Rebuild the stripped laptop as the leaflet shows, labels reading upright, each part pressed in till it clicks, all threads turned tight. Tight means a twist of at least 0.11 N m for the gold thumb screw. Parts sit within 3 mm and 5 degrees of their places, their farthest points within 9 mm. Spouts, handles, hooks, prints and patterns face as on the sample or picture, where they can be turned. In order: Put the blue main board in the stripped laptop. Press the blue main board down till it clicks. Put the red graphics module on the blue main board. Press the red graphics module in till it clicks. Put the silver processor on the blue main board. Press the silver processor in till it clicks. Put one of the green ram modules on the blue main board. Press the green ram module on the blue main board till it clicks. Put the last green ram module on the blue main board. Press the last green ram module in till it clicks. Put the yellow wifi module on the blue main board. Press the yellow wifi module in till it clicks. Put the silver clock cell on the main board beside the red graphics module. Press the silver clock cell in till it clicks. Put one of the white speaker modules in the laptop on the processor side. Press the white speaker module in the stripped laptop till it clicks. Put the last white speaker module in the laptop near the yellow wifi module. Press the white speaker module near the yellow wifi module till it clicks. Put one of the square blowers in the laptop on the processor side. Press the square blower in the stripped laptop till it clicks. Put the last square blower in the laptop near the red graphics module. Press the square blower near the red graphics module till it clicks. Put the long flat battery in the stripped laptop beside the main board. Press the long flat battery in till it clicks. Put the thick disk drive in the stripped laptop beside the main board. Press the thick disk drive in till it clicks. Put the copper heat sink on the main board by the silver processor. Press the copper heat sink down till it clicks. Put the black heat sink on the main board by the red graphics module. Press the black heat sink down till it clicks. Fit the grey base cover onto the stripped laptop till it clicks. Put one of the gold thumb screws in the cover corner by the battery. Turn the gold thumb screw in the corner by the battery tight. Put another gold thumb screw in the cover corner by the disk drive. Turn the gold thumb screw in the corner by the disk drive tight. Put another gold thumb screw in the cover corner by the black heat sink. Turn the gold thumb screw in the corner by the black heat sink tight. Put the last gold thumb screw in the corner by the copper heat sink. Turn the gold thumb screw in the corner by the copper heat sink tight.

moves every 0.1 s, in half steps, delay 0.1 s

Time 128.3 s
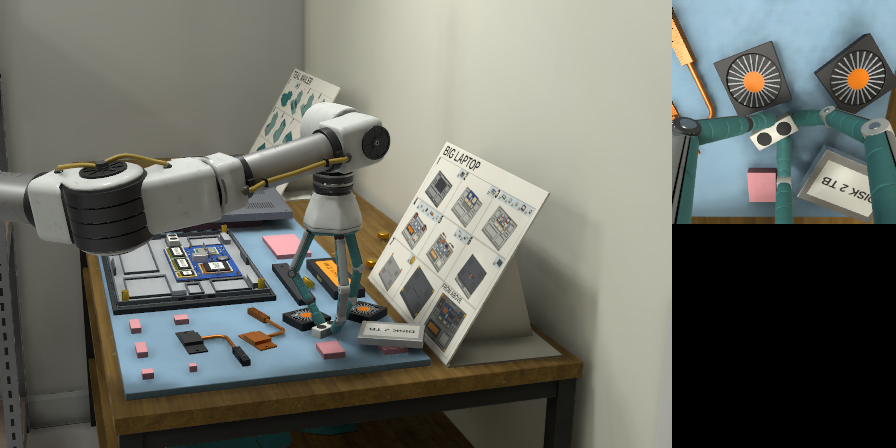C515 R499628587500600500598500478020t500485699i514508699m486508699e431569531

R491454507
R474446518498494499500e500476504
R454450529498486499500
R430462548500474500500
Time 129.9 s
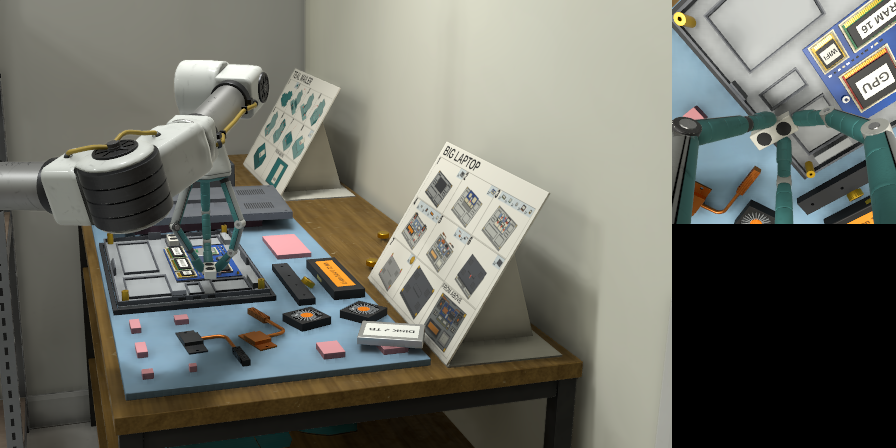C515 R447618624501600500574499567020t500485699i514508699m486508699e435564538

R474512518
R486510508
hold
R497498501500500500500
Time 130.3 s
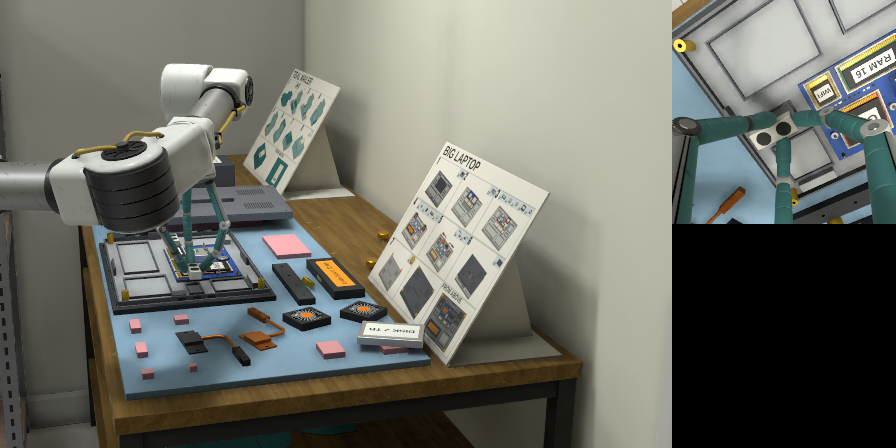C515 R441620628500600500568500573020t500484699i514508699m485508699e436565541

hold
hold
R499506502
R499514502500498500500
R499520502
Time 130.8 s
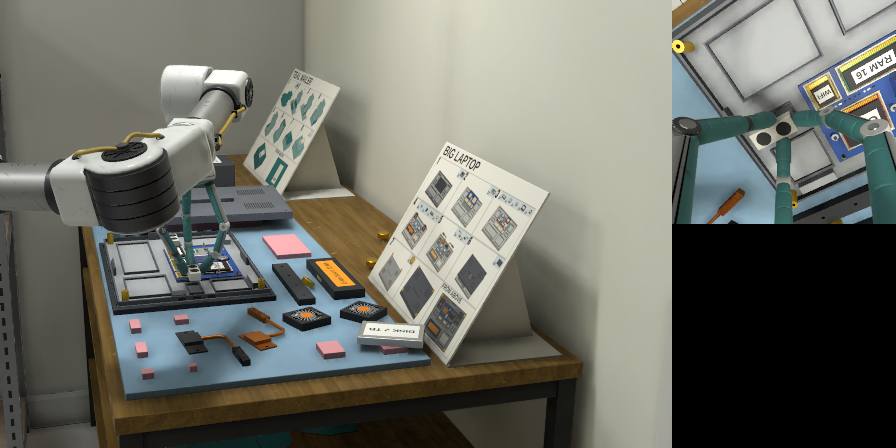C515 R441621628500600500568500573020t500484699i514508699m485508699e436566541

R499520502498496499500
R497518501
R497514501
R497508501
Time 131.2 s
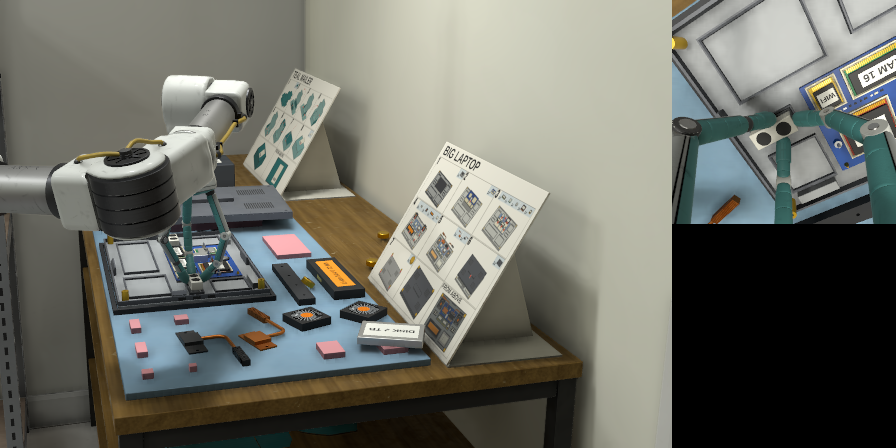C515 R441625628500600500567500574020t500484699i514508699m485508699e436568541

R497504501t500504499i494496498m507496498
Rt500502499i498499499m502499499
Rt500499500i501500500m500501500
Rt500499500i501501500m499501500
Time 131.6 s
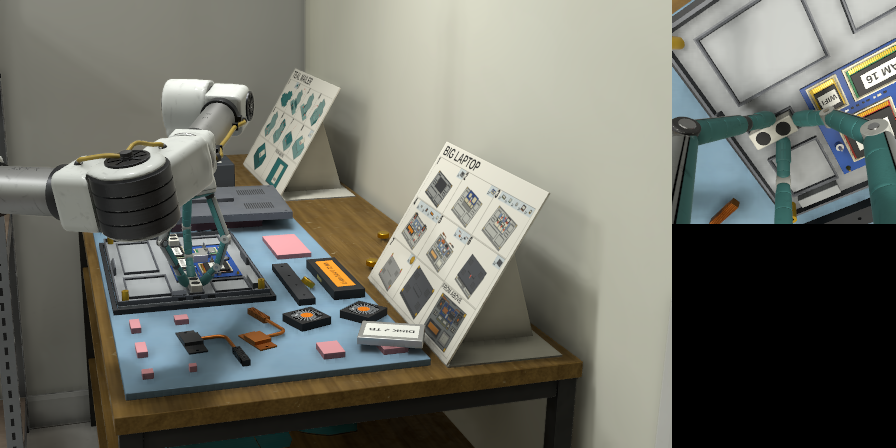C515 R441626628500600500567500574021t500484699i514508699m485508699e436568541

Rt500498500i502501500m498501500
Rt500498500i502502500m498501500
Rt500497500i503502500m497501500
Ri503502500m498501500
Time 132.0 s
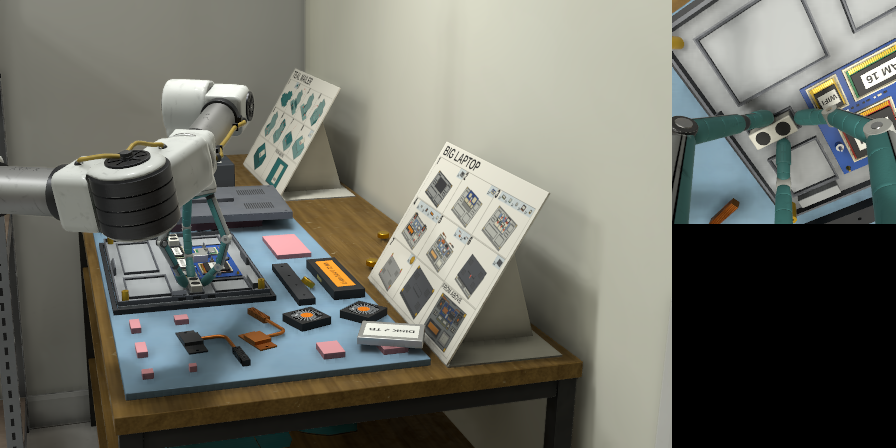C515 R441626628500600500567500574026t500481699i516510699m483509699e436568541

Rt500498500i502501500m499501500
hold
R497496501
R497482501
R498468499t500502500i498498500m502499500
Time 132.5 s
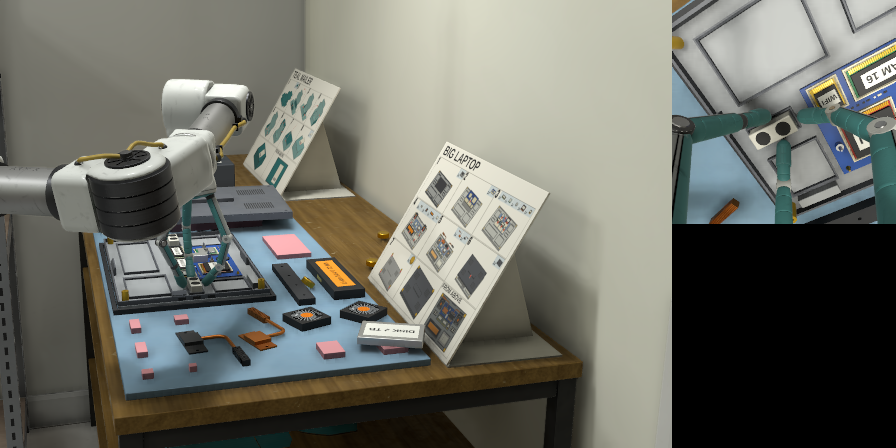C515 R441626628500600500567500574030t500479699i519511699m482510699e436568541

R500468496t500504500i496497500m504498500e496484494
R501480492
R503492488t500504500i496498500m504498500
R503498486t500504500i496498500m504498500
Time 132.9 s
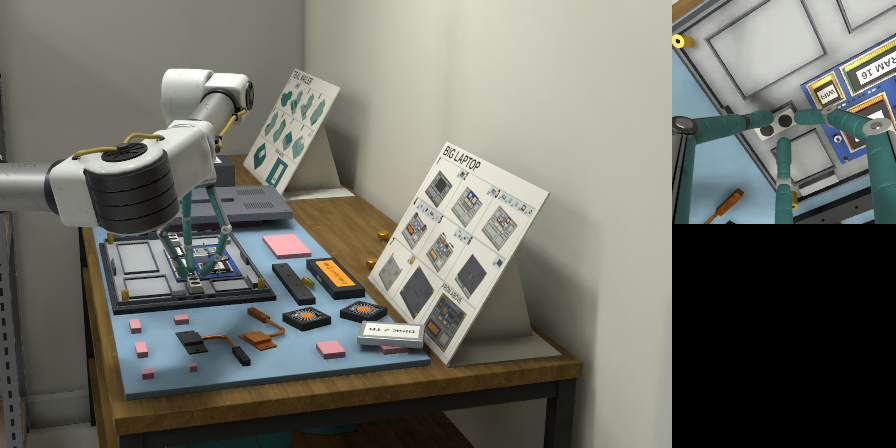C515 R442621627500600500567500574023t500482699i515509699m485509699e436566541

Rt500504500i496498500m504498500
Rt500504500i496498500m504498500
R497500501t500504500i496498500m504498500
R497504501t500504500i497498500m503498500
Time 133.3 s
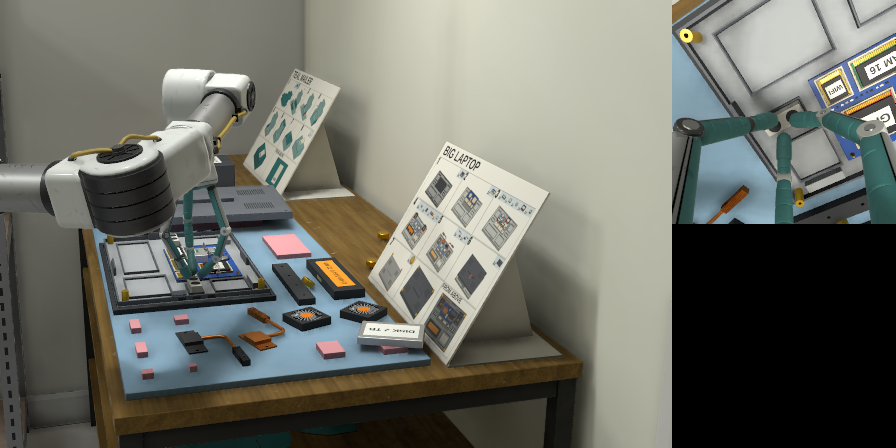C515 R442621625500600500567500574013t500487699i511506699m489506699e435566539

R497506501t500502500i497498499m503498499
R497508501t500510496i486492494m513492494
R497514501t500502499i497498499m503498499
R496520500t500509497i488493495m512493495
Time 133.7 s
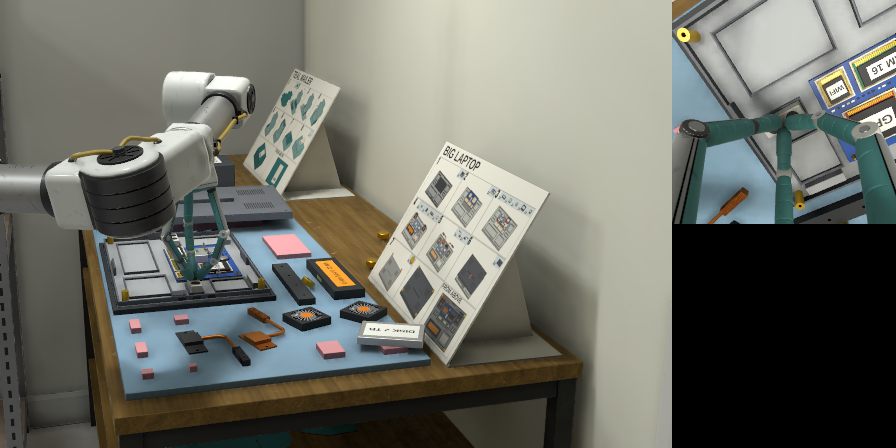C515 R442623625500600500567500574000t500493698i505503698m495503698e435566539

R496526500t500502500i496498499m503499499
R497532501t500504499i493497498m507497498
R500534500t500512495i483490492m517491492
R500530500t500521491i473484485m528484485
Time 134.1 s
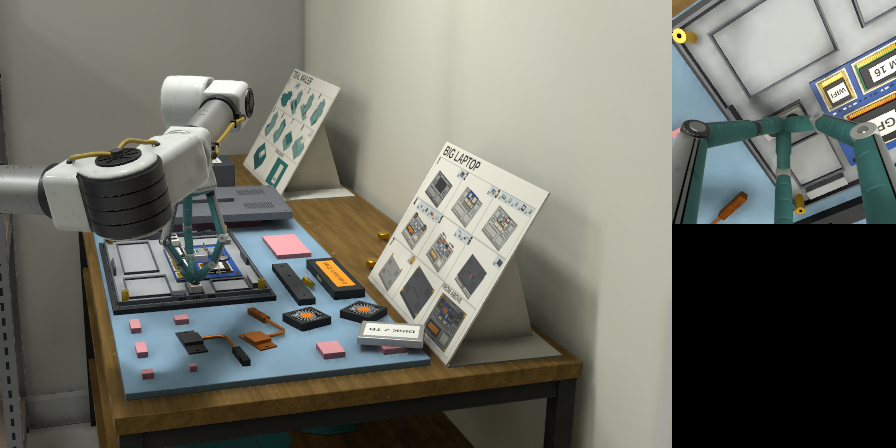C515 R442624625501600500567500574000t500494697i504502697m495502697e435567538

R500516500t500522491i471483485m529484485
R500500500t500522491
R500498500i472484485
hold
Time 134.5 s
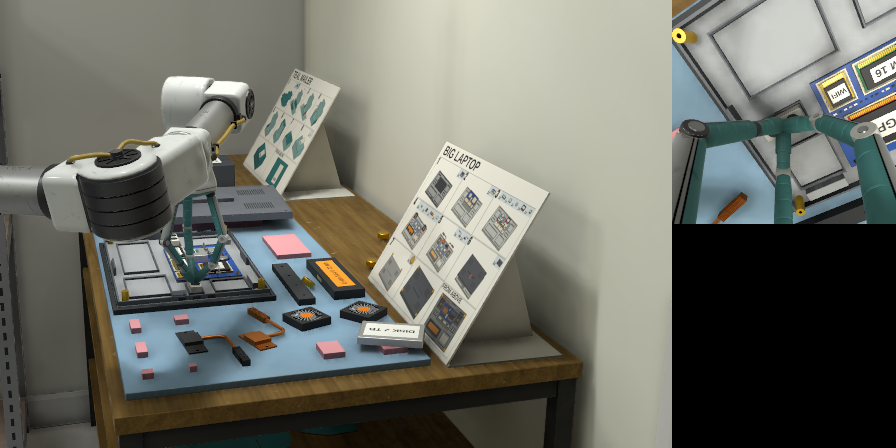C515 R442624625500600500567500574000t500495696i503502696m496501696e435568539

hold
R498490499t500521491
R501480498500502500500t500507496i486492492m514493492
R517470489500506500500t500481502i513508501m487508501
